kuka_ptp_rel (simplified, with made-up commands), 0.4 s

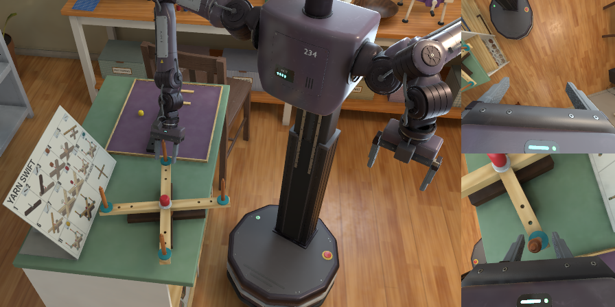R joints 50 96 -113 118 -2 -14 -107, 304 -378 907, 43 14 -89, 30 -95 -1, 52. L joints 15 140 3 124 -74 51 126, 331 359 1328, 0 0 -100, 0 100 0, 110. Torso joints 891. Base. Camera 1098 418 2084, -58 -38 -72, -56 83 1

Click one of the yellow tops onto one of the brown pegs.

R: PTP_REL {A1 6.35, A2 13.31, A3 6.38, A4 10.98, A5 -14.11, A6 1.56, A7 2.22}
L: PTP_REL {A1 -0.21, A2 0.06, A3 0.14, A4 -0.12, A5 0.04, A6 0.04, A7 0.05}
